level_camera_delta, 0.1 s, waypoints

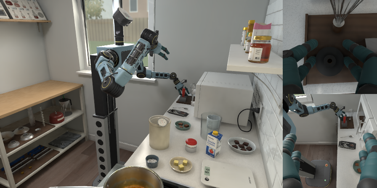R 91 149 1164, 24 48 84, 94 12 -33, 112, tips 19 -66 131, 19 66 131, -19 66 131, -19 -66 131. L 424 612 1720, 57 76 -30, -46 0 -89, 42, tips 19 29 131, 19 -28 131, -19 -34 132, -19 34 131. Base. Camera 650, 0 33 94, 100 1 0

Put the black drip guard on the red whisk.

R501501500500500500500 L500482500501500500502t500500499i500498500m500505500r500495500 B501499501
